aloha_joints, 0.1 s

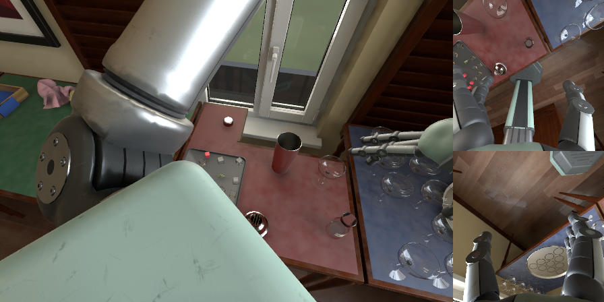R joints -10 123 -1 103 -70 29 21, 424 -542 1082, 0 0 -100, 0 100 0, 126, tips 0 -75 145, 23 74 147, 0 74 147, -23 74 147. L joints 130 9 -111 100 -69 36 -87, 476 -6 1134, 0 1 -100, 4 -100 -1, 122, tips 0 71 145, 23 -103 129, 0 -69 147, -23 -103 129. Torso joints 762. Base. Head 52 53. Camera 100 54 1480, 37 47 -80, 79 -62 0
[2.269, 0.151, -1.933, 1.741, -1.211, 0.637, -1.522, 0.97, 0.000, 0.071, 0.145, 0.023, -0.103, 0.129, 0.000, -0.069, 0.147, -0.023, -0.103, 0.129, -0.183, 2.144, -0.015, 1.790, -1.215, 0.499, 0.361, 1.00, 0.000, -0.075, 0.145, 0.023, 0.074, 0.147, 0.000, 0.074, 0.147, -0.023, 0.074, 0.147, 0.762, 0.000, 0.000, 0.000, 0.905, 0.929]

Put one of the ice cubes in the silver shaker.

[2.237, 0.216, -1.928, 1.850, -1.210, 0.573, -1.418, 0.82, 0.000, 0.060, 0.145, 0.023, -0.102, 0.130, 0.000, -0.058, 0.147, -0.023, -0.102, 0.130, -0.183, 2.144, -0.015, 1.790, -1.215, 0.499, 0.361, 1.00, 0.000, -0.075, 0.145, 0.023, 0.074, 0.147, 0.000, 0.074, 0.147, -0.023, 0.074, 0.147, 0.762, 0.000, 0.000, 0.000, 0.905, 0.929]
